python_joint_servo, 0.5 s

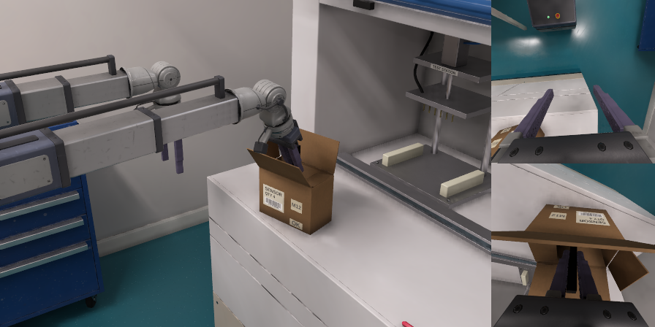R joints -6 169 169 4 -65 -10, 883 -73 144, 41 11 -91, -26 97 0, 15. L joints 0 86 119 0 -90 0, 656 167 122, 0 0 -100, 0 100 0, 80. Torso joints 896. Camera 120 -1094 792, 46 77 -45, 85 -53 -2
right.servo_j([-0.096, 0.169, 0.169, 0.075, -1.139, -0.178])
right.gripper.move(0.015)
left.servo_j([-0.006, 0.086, 0.119, -0.001, -1.570, 0.006])
left.gripper.move(0.080)
torso.move(0.896)

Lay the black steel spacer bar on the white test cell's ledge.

right.servo_j([-0.088, 0.151, 0.151, 0.102, -1.027, -0.199])
right.gripper.move(0.000)
